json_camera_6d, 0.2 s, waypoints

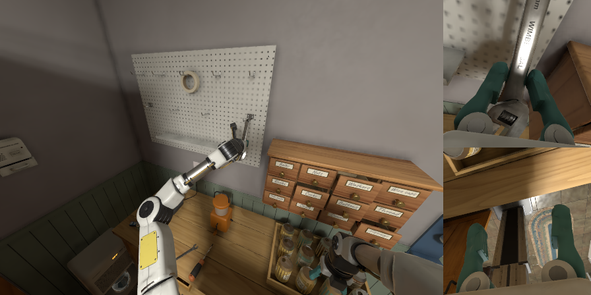R 350 445 490, 0 89 46, 90 19 -38, 72. L 102 -25 709, 41 -21 89, 91 19 -38, 21. Camera 921, 0 -89 -46
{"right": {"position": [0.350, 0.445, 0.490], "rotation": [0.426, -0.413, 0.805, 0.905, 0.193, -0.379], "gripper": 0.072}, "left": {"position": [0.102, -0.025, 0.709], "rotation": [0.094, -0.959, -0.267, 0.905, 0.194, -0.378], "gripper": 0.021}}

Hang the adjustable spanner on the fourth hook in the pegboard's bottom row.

{"right": {"position": [0.351, 0.445, 0.490], "rotation": [0.426, -0.413, 0.805, 0.905, 0.194, -0.379], "gripper": 0.072}, "left": {"position": [0.105, -0.025, 0.719], "rotation": [0.055, -0.938, -0.343, 0.905, 0.192, -0.380], "gripper": 0.000}}
